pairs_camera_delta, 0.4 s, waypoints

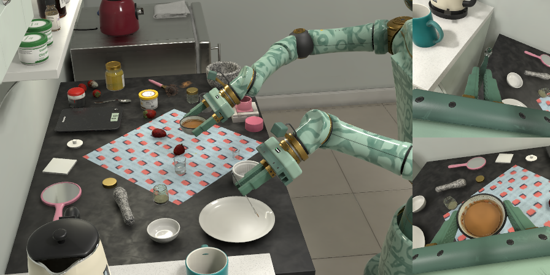R -40 -38 1825, -80 60 5, -31 -48 82, 81. L 81 107 1357, -80 60 1, -33 -45 83, 11. Base. Camera 1016, -3 -87 -49

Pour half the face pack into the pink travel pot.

R: position x=+8 y=-6 z=+11 rotation rx=+0.2 ry=+1.4 rz=-0.4 grip=-11 | L: position x=+0 y=+0 z=+0 grip=-4
